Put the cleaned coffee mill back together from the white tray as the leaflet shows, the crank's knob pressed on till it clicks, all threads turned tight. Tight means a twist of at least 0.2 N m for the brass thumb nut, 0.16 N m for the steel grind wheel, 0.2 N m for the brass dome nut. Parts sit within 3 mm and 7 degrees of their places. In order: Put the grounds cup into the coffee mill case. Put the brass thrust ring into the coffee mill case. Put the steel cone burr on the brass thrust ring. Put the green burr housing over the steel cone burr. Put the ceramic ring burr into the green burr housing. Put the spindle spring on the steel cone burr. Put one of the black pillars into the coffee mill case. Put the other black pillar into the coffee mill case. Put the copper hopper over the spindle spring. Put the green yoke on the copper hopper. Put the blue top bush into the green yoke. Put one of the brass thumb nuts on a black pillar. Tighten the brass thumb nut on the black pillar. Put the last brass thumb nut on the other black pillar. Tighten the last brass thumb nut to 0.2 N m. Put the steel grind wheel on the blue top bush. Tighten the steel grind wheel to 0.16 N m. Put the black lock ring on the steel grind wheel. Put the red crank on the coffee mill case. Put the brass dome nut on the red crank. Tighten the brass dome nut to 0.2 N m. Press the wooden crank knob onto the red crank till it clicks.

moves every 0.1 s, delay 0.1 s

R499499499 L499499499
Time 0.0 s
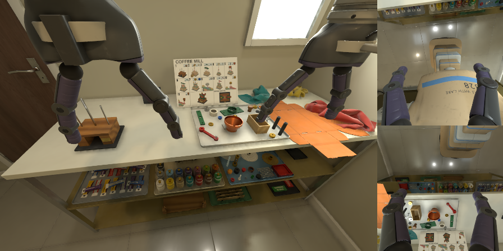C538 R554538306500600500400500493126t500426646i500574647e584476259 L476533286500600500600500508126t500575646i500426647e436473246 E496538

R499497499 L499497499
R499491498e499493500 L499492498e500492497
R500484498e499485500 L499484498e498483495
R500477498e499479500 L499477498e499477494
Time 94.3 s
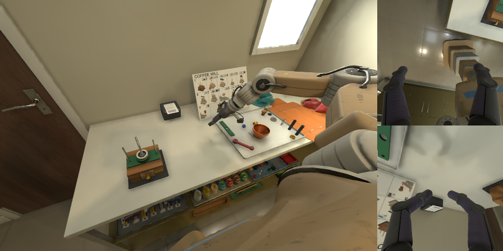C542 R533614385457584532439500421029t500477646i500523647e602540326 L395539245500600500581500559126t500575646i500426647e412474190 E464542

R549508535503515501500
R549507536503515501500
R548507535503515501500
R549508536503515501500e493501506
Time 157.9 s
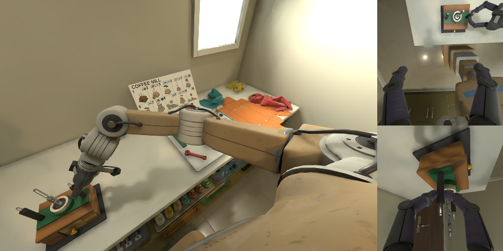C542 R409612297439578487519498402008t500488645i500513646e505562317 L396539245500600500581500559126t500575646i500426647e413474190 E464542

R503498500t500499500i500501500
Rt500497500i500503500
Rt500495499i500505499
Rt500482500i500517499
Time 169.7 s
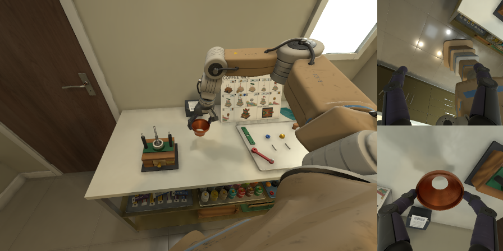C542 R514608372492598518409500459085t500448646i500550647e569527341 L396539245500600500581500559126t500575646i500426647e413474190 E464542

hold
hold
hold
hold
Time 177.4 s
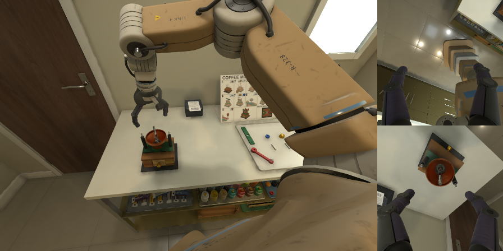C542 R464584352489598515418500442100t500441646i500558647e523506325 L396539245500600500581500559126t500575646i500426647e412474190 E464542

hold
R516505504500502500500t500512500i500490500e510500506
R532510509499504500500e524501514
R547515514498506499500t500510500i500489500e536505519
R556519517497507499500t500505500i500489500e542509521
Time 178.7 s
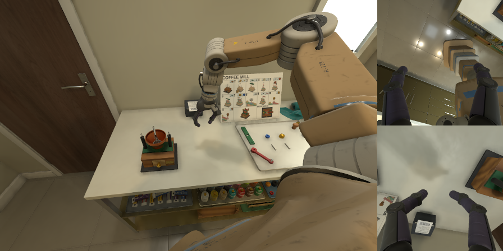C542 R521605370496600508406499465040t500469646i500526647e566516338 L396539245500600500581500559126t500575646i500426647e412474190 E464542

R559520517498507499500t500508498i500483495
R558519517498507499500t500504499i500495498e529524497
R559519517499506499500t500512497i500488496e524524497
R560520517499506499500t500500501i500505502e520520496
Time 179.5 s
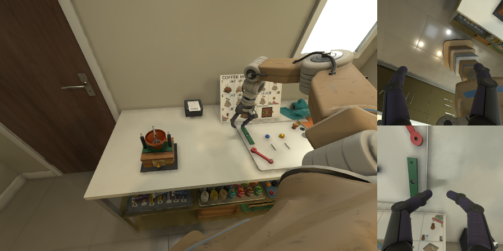C542 R570623385499600502401499484028t500477646i500521647e586533336 L395539245500600500581500559126t500575646i500426647e412474190 E464542

R545515514499505499500
R533510510
R517504505500502499500
hold
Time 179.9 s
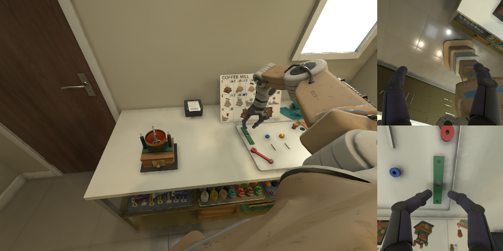C542 R588629390499600500401499489029t500476646i500522647e581540338 L395539245500600500581500559126t500575646i500426647e411474190 E464542

hold
hold
hold
hold
R498498497
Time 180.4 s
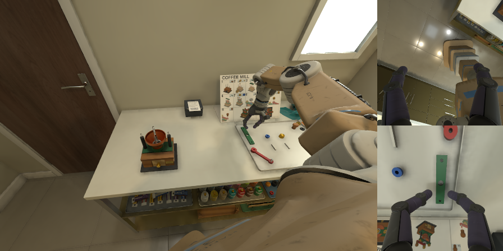C542 R588629391500600500400500490029t500476646i500522647e580541339 L395539245500600500581500559126t500575646i500426647e412474190 E464542

R497497497
R498497497
hold
hold
R500509497e495511501
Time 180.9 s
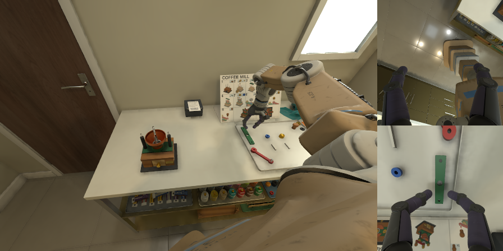C542 R587629391500600500400500490029t500476646i500522647e580541338 L395539245500600500581500559126t500575646i500426647e412474190 E464542

R500520497e492519502
R500526497e491522500
R500524498501499500500e493520501
R500518498
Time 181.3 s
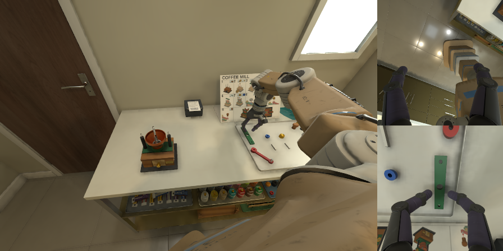C542 R587637390500600499400500490029t500476646i500522647e578546339 L395539245500600500581500559126t500575646i500426647e412474190 E464542

R500511498
R499505498
hold
hold
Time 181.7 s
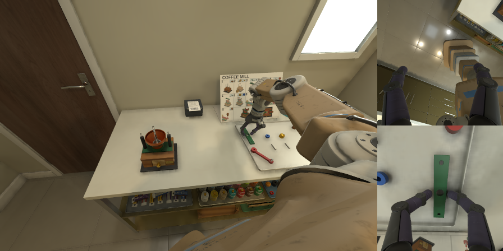C542 R588643390500600500401500490029t500476646i500522647e577551339 L395539245500600500581500559126t500575646i500426647e412474190 E464542

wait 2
Rt500506500i500494500
Rt500511500
hold
Rt500500499i500498499
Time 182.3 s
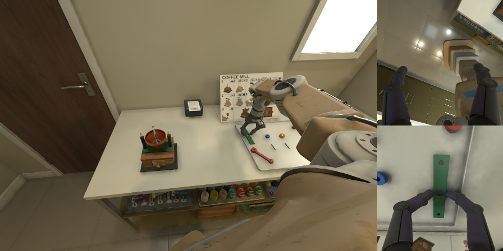C542 R588643390500600500401500490022t500481646i500519647e577551339 L395539245500600500581500559126t500575646i500426647e412474190 E464542

Rt500504498i500489496
hold
R500497498t500506498
R500494498
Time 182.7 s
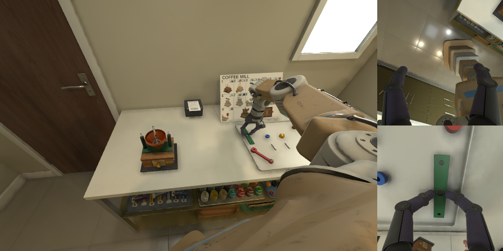C542 R588643390500600500401500490018t500482646i500517646e577551339 L395539245500600500581500559126t500575646i500426647e412474190 E464542

R500489497
R498477497t500503499i500494498
R494467496500499500500t500504499i500493498
R477464491500492500500t500505498i500492497
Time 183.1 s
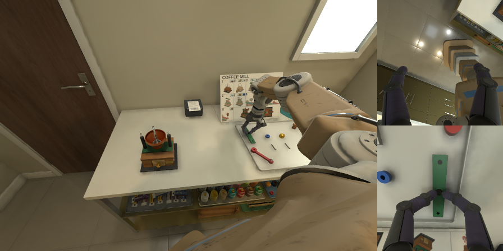C542 R587638390500600500401500490010t500486645i500512645e579547338 L395539245500600500581500559126t500575646i500426647e412474190 E464542

R459467485500484500500t500506498i500491497
R447469482500478500500t500507497i500490496
R442471480499477500500t500508497i500489495
R440473480499477500500t500509496i500488494e488482504
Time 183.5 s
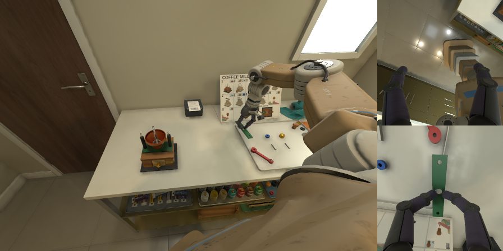C542 R573625386500600501404500470010t500485645i500512645e586538336 L395539245500600500581500559126t500575646i500426647e412474190 E464542

R441474480499477500500t500510496i500486494e480479506
R440473479499476501500i500485493e476477506
R441473480499476501500t500512495i500484493e470477506
R440472480500476500500i500483492e465479506
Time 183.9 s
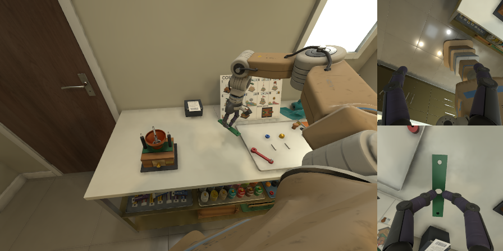C542 R549615378500600501420500441010t500485645i500511645e580530338 L395539245500600500581500559126t500575646i500426647e412474190 E464542

R440473480500477500500t500513494i500482491e459476504
R441473480499479500500t500514493i500481490e457476501
R442473480499480501500e454479499
R441473480500480501500e451477494
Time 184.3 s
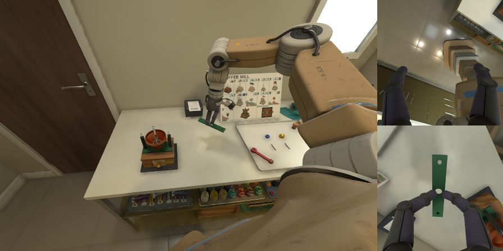C542 R524604371500600500443501418010t500485645i500512645e565519339 L395539245500600500581500559126t500575646i500426647e412474190 E464542

R440472480500480500500e447478490
R442473481500481500500e446482487
R442473481499482501500e445486483
R441473480500481501500
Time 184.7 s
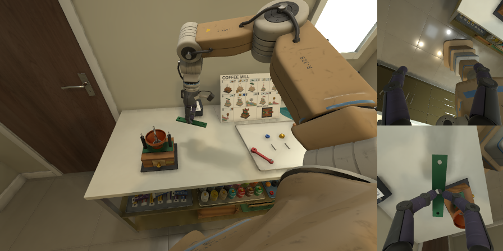C542 R499593363501600500469500405010t500485645i500512645e545511335 L396539245500600500581500559126t500575646i500426647e412474190 E464542

R443474481500481500500
R444475481500481500500
R446478482500481501500e438503459
R460493486500487501500e457509470
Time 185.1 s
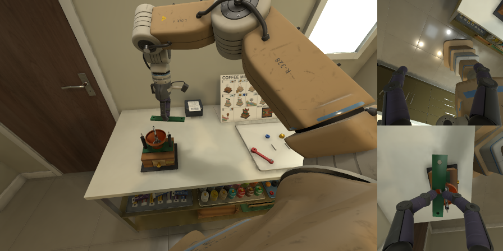C542 R475583356501600499496499400010t500485645i500512645e520507324 L396539245500600500581500559126t500575646i500426647e412474190 E464542

R478509492501493501500e477514488
R493512497e491512499
Re497506501
hold
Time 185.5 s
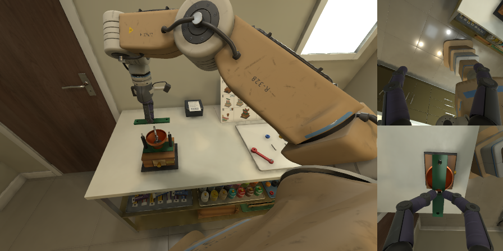C542 R463584352500600500509500400010t500485645i500512645e509511316 L396539245500600500581500559126t500575646i500426647e413474190 E464542

hold
R502499498
hold
R503505498
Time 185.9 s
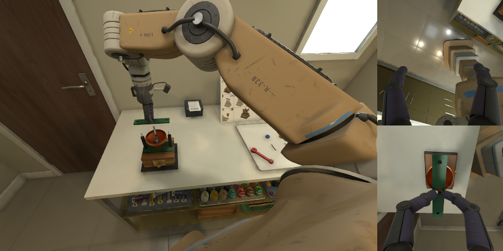C542 R463584352500600500509500400010t500485645i500512645e509511316 L396539245500600500581500559126t500575646i500426647e412474190 E464542

R505515497501500500500
R505523497502499500500
R504526498
R503520498
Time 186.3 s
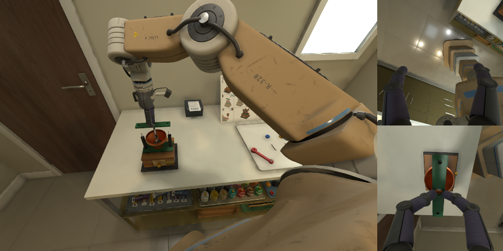C542 R464589352500600502509502400010t500485645i500512645e511512320 L396539245500600500581500559126t500575646i500426647e412474190 E464542

R502510498
hold
hold
R502498499
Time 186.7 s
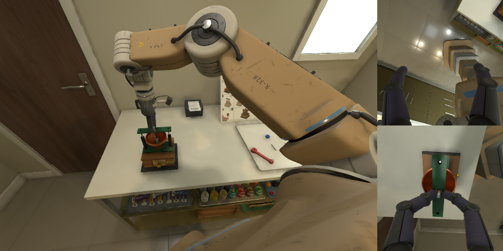C542 R464595351500600502510502401010t500485645i500512645e512515322 L396539245500600500581500559126t500575646i500426647e412474190 E464542

R502501499
R501506499501501501500
R501509499
R501508499
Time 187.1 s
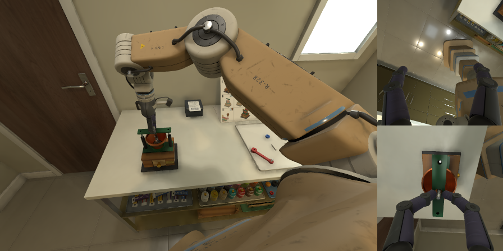C542 R464597351499600503509503400010t500485645i500512645e512515322 L396539245500600500581500559126t500575646i500426647e412474190 E464542

R502505499
hold
hold
hold
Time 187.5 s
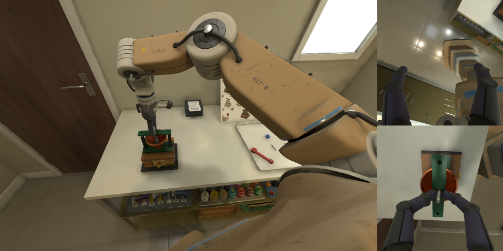C542 R464599351499600503509503400010t500485645i500512645e513517323 L396539245500600500581500559126t500575646i500426647e412474190 E464542

hold
hold
R504499500
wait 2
R502500499
R502505499
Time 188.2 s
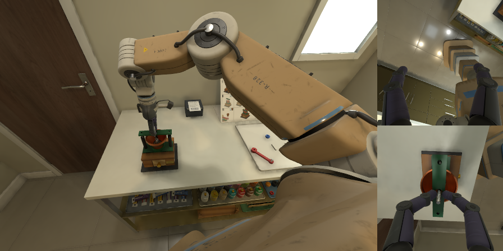C542 R464599352499600503509503400010t500485645i500512645e513517324 L396539245500600500581500559126t500575646i500426647e412474190 E464542

R502510499
R502508499
hold
hold
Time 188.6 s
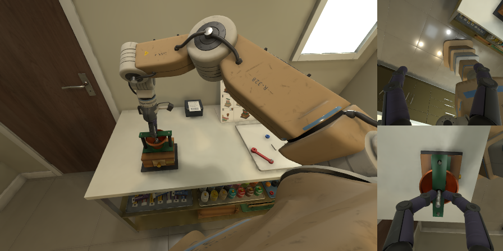C542 R464602352499600503509503400010t500485645i500512645e513518325 L396539245500600500581500559126t500575646i500426647e412474190 E464542

hold
R502500499
R501498499
R501497499
R501498498
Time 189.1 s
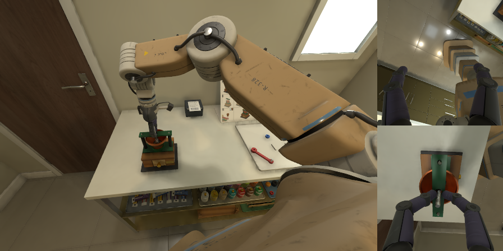C542 R464601352499600503509503400010t500485645i500512645e513518324 L395539245500600500581500559126t500575646i500426647e412474190 E464542

R502501498
R502504499
R502503499
hold
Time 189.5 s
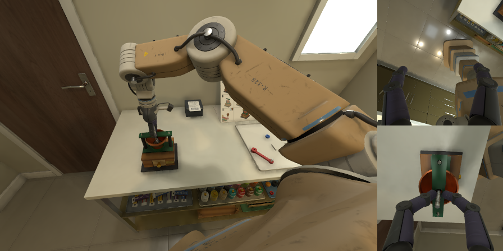C542 R464602351499600503509503400010t500485645i500512645e513518324 L396539245500600500581500559126t500575646i500426647e412474190 E464542

hold
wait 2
R501500499
R501502499
hold
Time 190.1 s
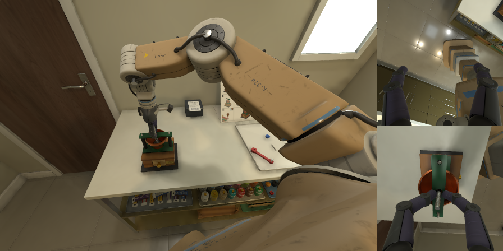C542 R464603351499600503509503400010t500485645i500512645e513519324 L396539245500600500581500559126t500575646i500426647e412474190 E464542

R502500499
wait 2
Rt500512495i500483492
Rt500502498i500495497
Rt500491501i500510501
Rt500487501i500515502
R502499499t500486502i500517503
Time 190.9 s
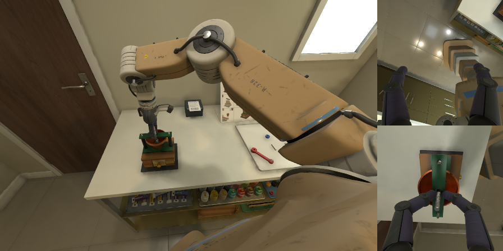C542 R464604351499600503509503400016t500482644i500514645e513519325 L396539245500600500581500559126t500575646i500426647e412474190 E464542

Rt500491501i500510501
Rt500498500i500504500
Rt500501500
hold
hold
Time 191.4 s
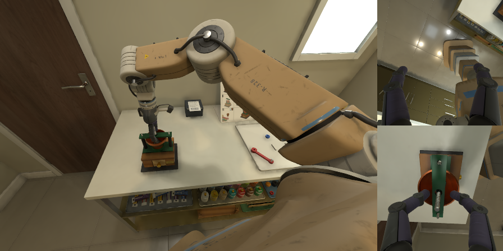C542 R464604351499600503509503400038t500472646i500527646e513519325 L396539245500600500581500559126t500575646i500426647e412474190 E464542

R506495499
R515490500
R528487502
R542488504
R550492504500501500500e545485517
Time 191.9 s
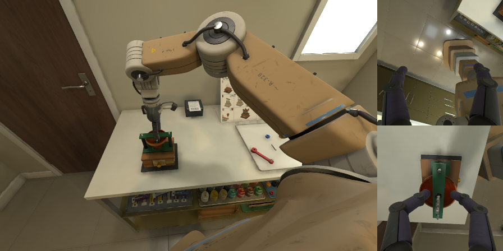C542 R469601352499600503509503400038t500472646i500527646e520516328 L396539245500600500581500559126t500575646i500426647e413474190 E464542

R554495506500502500500e548488515
R550499507500510500500e544497513
R545503507500523501500
R543506508501532502500
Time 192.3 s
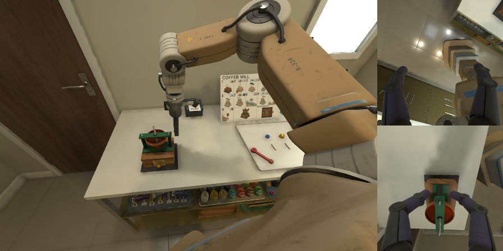C542 R492599355498600504499504400038t500472646i500527646e544512336 L396539245500600500581500559126t500575646i500426647e412474190 E464542

R548509510501535502500
R551511511501535502500
R551511511501535501500
R551511511501535501500
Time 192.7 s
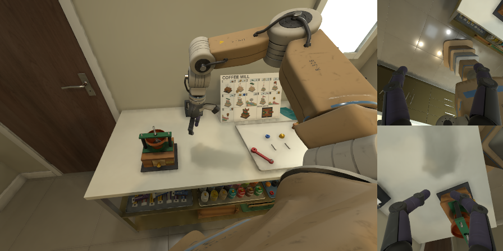C542 R509603359497600506456504410038t500472646i500527646e559516338 L396539245500600500581500559126t500575646i500426647e412474190 E464542

R551511512501536502500e541512496
R551511512502535502500
R550511511502535502500
R551511511501535502500
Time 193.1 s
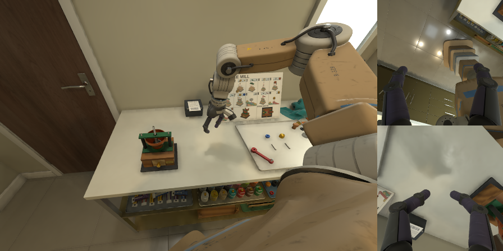C542 R530608365498600509418503443038t500472646i500527646e577521337 L396539245500600500581500559126t500575646i500426647e412474190 E464542

R550510511501535502500
R551510512502534501500
R555512513503535500500
R557513513503534498500
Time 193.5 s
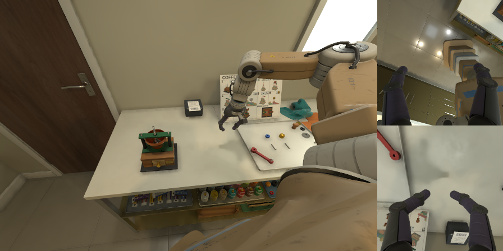C542 R552613370500599511400501491038t500472646i500527646e592529332 L395539245500600500581500559126t500575646i500426647e412474190 E464542

R559513513503534498500e516509490
R558512513502533498500e513509492
R559512514503534499500e511512493
R558513514503533498500
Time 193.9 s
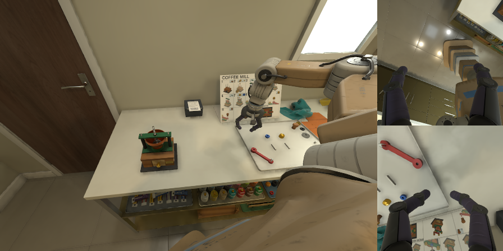C542 R576619376507599512408502540038t500472646i500527646e600534327 L395539245500600500581500559126t500575646i500426647e412474190 E464542

R560513515503534498500
R558512514503533498500
R555512514503532498500
R545509512503526498500
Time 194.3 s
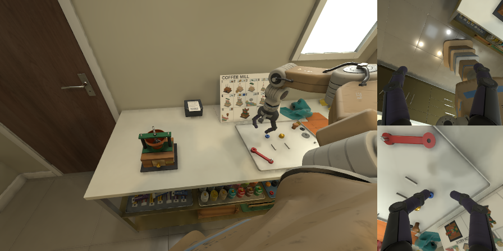C542 R601626382514599509437501578038t500472646i500527646e601538327 L395539245500600500581500559126t500575646i500426647e411474190 E464542

R534506509502519498500
R519503505502511499500
R507500502501505499500
hold
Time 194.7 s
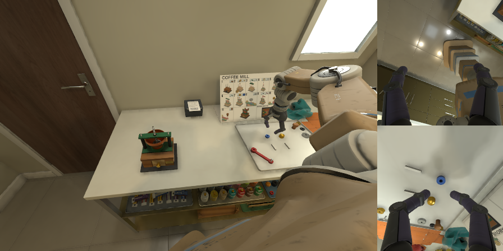C542 R616629386518598507463500593038t500472646i500527646e595541331 L395539245500600500581500559126t500575646i500426647e411474190 E464542

hold
hold
hold
hold
R498497498
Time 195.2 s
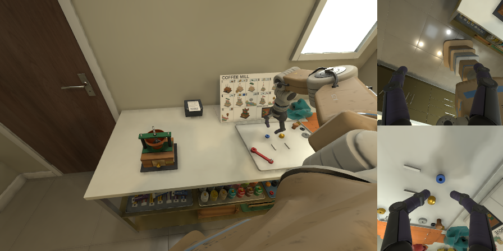C542 R616629387519598507464500593038t500472646i500527646e594541332 L395539245500600500581500559126t500575646i500426647e411474190 E464542

R497497498
hold
hold
hold
R498509497
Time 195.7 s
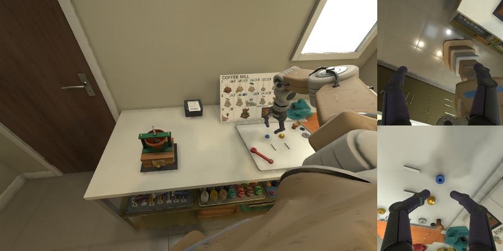C542 R616629387519598507464500593038t500472646i500527646e594541332 L395539245500600500581500559126t500575646i500426647e411474190 E464542

R497520497501500501500
R497525497
R499524498
R499518498
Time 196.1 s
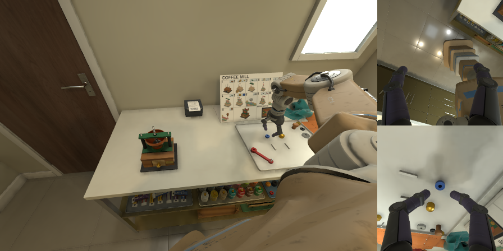C542 R615636386518598507464500593038t500472646i500527646e594544332 L395539245500600500581500559126t500575646i500426647e411474190 E464542

R500512498
hold
R500500498
hold
